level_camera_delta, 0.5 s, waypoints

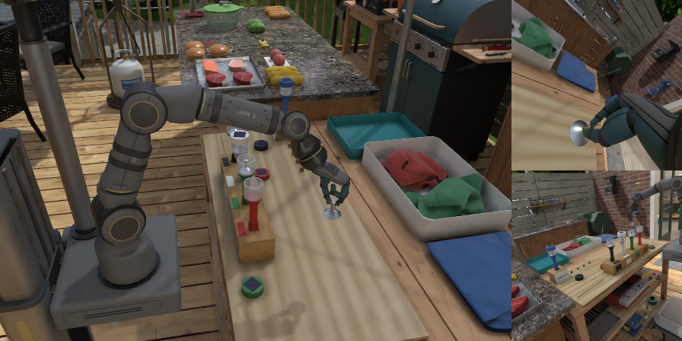R 186 606 790, 1 100 0, 93 -1 -36, 1, tips 13 30 104, 13 50 105, 6 37 53. Base. Camera 872, 0 55 84, 100 0 0

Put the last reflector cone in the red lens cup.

R320450599499524501499t501509497i501491497m500500500 B500500500
